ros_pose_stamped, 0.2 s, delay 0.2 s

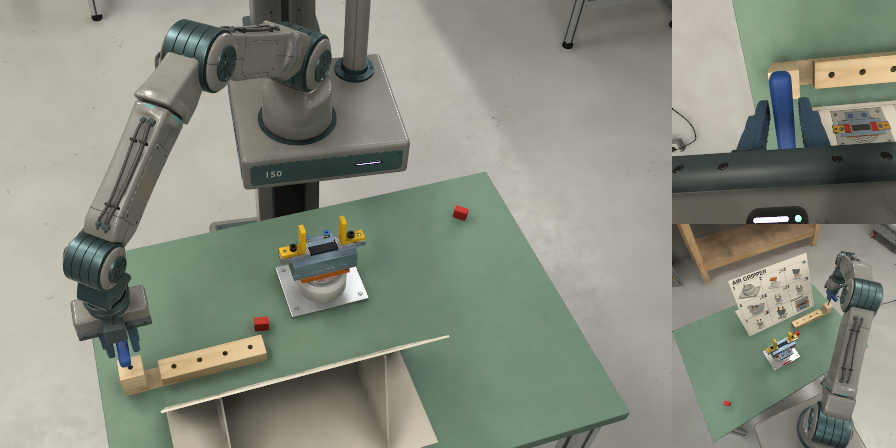R 584 -368 124, 0 1 -100, -12 99 1, 29. Base. Camera 1357 -195 1292, -63 14 -76, 19 98 3
pose: {position: {x: 0.5835, y: -0.3679, z: 0.1237}, orientation: {x: -0.060, y: 0.998, z: 0.005, w: 0.001}}
gripper: {position: 0.0286}
base: {forward: 0.0000, left: 0.0000, turn_left: 0.000}

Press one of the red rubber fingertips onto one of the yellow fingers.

pose: {position: {x: 0.5836, y: -0.3681, z: 0.1284}, orientation: {x: -0.060, y: 0.998, z: 0.004, w: 0.001}}
gripper: {position: 0.0364}
